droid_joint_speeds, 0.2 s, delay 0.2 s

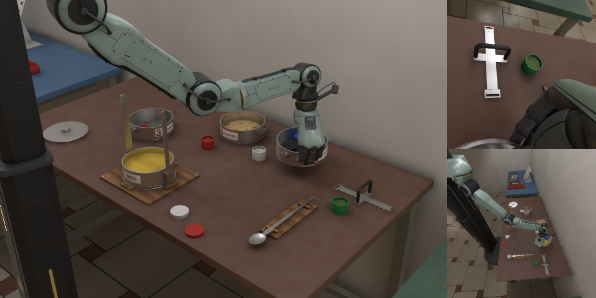R joints 5 40 54 -13 -98 107, 722 -83 89, 16 37 -92, -37 -84 -40, 0, tips 19 48 148, 28 65 150, 5 66 150, -16 61 146. Torso joints 713. Base. Camera -310 -1288 999, 45 75 -49, 85 -52 -2

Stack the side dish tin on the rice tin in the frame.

[0.00, 0.00, -0.01, 0.00, 0.00, 0.00, 1.00, 0.000, 0.000, 0.000, 0.000, 0.000, 0.000, 0.000, 0.000, 0.000, 0.005, -0.029, -0.014, 0.000, 0.000, 0.000, 0.00]
